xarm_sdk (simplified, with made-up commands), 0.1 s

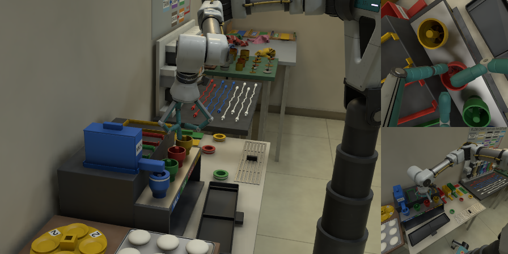R 541 -104 223, 2 -25 -97, -9 96 -25, 8, tips 0 0 200, 14 8 146, -14 8 146. Base. Camera 765 1079 742, -20 -91 -37, -98 20 3
arm.set_servo_cartesian([540.9, -103.6, 222.6, -165.3, 0.1, -174.7])
arm.set_gripper_position(41)
arm.move_thumb(0.0, 0.3, 199.7)
arm.move_index(13.5, 7.7, 146.1)
arm.move_middle(-13.7, 8.2, 146.1)
base.move(0.0, 0.0, 0.0)

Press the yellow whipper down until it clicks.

arm.set_servo_cartesian([521.7, -145.8, 221.9, -165.3, -0.1, -174.7])
arm.set_gripper_position(40)
arm.move_thumb(0.0, -0.3, 200.5)
arm.move_index(13.4, 7.5, 146.1)
arm.move_middle(-13.7, 8.3, 146.0)
base.move(0.0, -0.1, 0.0)
